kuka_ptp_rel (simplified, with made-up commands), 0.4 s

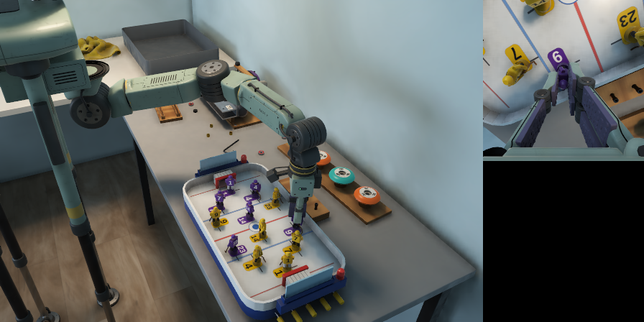R joints 18 101 95 66 -102 -89 -55, 626 -495 855, 0 0 -100, 47 88 0, 12. Torso joints 613. Base. Camera 145 -1158 1608, 35 73 -59, 90 -43 0

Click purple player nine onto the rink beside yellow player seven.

PTP_REL {A1 0.05, A2 0.06, A3 0.06, A4 0.19, A5 0.29, A6 0.16, A7 -0.23}
GRIP(26.1)
